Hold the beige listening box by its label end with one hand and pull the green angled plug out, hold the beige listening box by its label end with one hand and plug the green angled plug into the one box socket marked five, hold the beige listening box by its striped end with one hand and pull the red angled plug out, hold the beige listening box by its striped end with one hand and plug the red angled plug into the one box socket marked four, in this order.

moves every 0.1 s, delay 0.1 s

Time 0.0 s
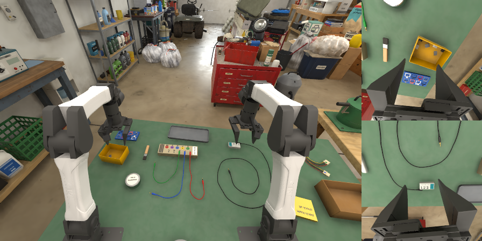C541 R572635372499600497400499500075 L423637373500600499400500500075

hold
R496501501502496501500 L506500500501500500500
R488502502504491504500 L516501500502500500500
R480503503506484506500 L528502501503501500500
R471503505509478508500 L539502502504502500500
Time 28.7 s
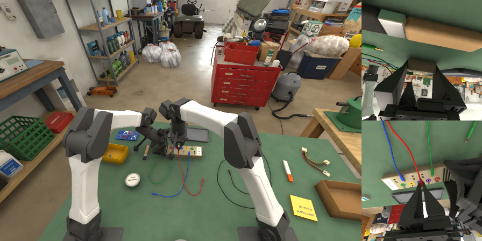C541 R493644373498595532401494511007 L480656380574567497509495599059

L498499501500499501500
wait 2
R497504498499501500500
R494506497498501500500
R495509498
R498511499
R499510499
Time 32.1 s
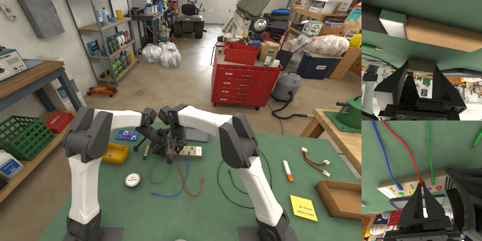C541 R492651373499595531401495512007 L481656380574567497509495600059

R494493504 L493503500
hold
R495493506502500503515 L495502499500499504515
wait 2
R497496502 L495503498
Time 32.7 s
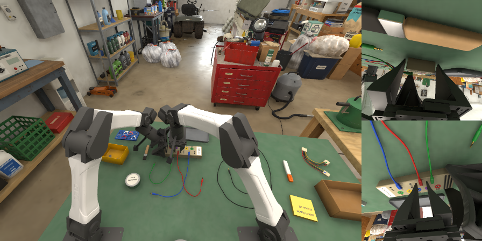C541 R491650373499595531401495512022 L480656380573568498509494599074

R498494502 L495501498
R503487501501500500500 L494490498499499502500
R509477499501500499500 L493476499499500501500
R521468498504500499500 L488461499500500499500
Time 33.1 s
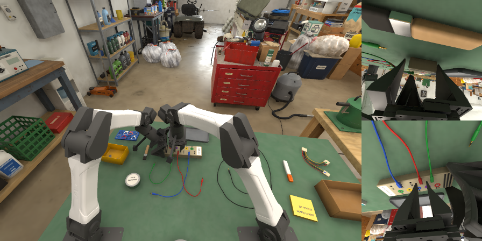C541 R493647373500595532401495512022 L479653380573569496508497600074

R531464496507500500500 L482452497
R535466494508500500500 L476454494
R533472494507500500500 L475461493
R526480495506500500500 L478472494501500499500
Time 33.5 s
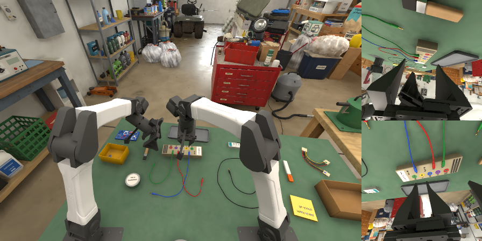C541 R504635371500592539401495512022 L471638378573568497508496600074

R520486497504500500500 L483478496
R512491498503500500500 L491485498
L497491500
hold
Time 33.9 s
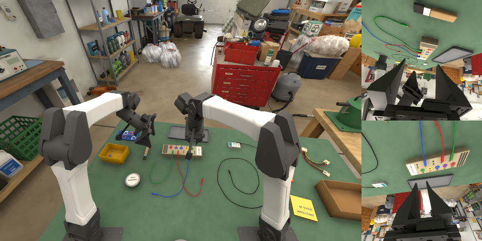C541 R510631370500590543401494511022 L466632376573568497508496600074

hold
R501497502
hold
hold
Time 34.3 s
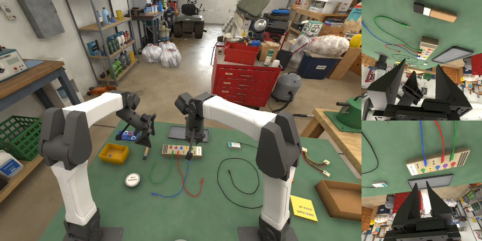C541 R510631370500590543401495512022 L466632376573568497508496600074

hold
hold
hold
hold
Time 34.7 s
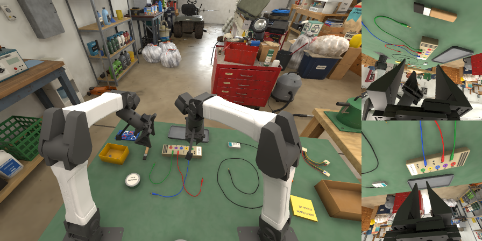C541 R510631370500590543401494512022 L466632376573568497508496600074

done
